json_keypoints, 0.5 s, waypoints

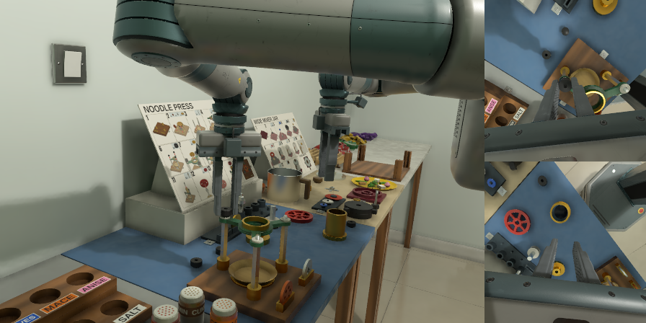R 413 -222 190, 0 0 -100, -61 79 0, 32. L 542 93 159, 0 0 -100, -74 -67 0, 25. Base. Camera 151 808 449, 44 -87 -22, -89 -46 5
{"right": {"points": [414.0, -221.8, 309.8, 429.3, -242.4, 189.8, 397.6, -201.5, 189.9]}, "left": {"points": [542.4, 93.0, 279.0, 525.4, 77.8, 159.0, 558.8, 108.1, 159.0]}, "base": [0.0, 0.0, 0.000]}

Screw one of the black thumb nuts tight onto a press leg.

{"right": {"points": [415.0, -221.7, 310.1, 430.3, -242.4, 190.1, 398.6, -201.5, 190.2]}, "left": {"points": [541.9, 92.8, 272.2, 533.9, 98.0, 152.2, 550.8, 87.2, 152.2]}}
